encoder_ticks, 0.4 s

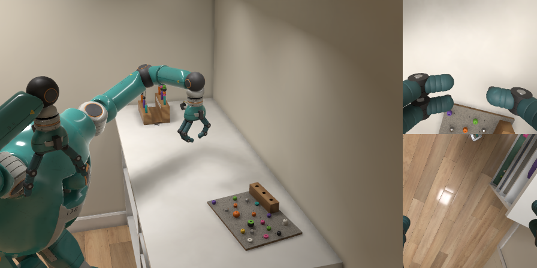R joints 169 100 -91 121 140 -115 4, 278 -284 1166, -1 0 -100, 47 88 0, 126, tips 0 -75 146, 12 74 147, -12 74 147. L joints 89 102 -48 110 -72 98 90, 430 389 985, 0 0 -100, 58 81 0, 31, tips 0 24 129, 12 -23 131, -12 -23 130. Torso joints 394. Base. Camera 921 -1140 1772, -26 86 -43, 96 29 0
3972,3184,1017,3429,3638,735,2092,126,0,-75,146,12,74,147,-12,74,147,3060,3210,1504,3304,1223,3164,3070,31,0,24,129,12,-23,131,-12,-23,130,394,0,0,2048

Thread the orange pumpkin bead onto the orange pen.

3970,3185,1017,3431,3638,736,2091,126,0,-75,146,12,74,147,-12,74,147,3150,2985,1471,3187,1133,3236,3047,31,0,25,129,12,-23,131,-12,-23,130,395,0,0,2048
